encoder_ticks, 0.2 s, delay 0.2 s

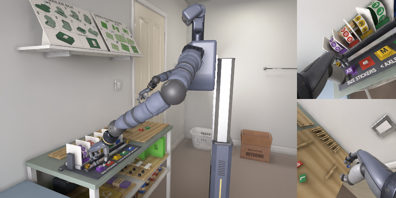R joints 53 76 -78 118 37 -50 61, 482 -332 193, 0 0 -100, 100 -1 0, 35, tips 15 21 124, 23 71 125, 6 72 125, -10 40 66, -21 39 60. L joints 14 66 -49 85 55 -21 15, 476 435 36, 1 0 -100, -99 16 -1, 28, tips 14 -27 124, 24 -69 126, 6 -70 125, -10 -42 57, -22 -41 52. Torso joints 901. Base. Camera 25 1241 492, 25 -96 -16, -97 -25 0
2654,2908,1157,3392,2467,1475,2746,35,15,21,124,23,71,125,6,72,125,-10,40,66,-21,39,60,2213,2801,1492,3020,2668,1813,2224,28,14,-27,124,24,-69,126,6,-70,125,-10,-42,57,-22,-41,52,901,0,0,2048

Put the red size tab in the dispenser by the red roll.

2654,2907,1157,3392,2467,1475,2746,35,15,21,124,23,72,125,6,73,125,-10,40,65,-21,39,60,2212,2816,1498,3041,2669,1802,2233,36,15,-22,124,24,-73,126,6,-72,125,-10,-41,65,-22,-40,57,901,0,0,2048
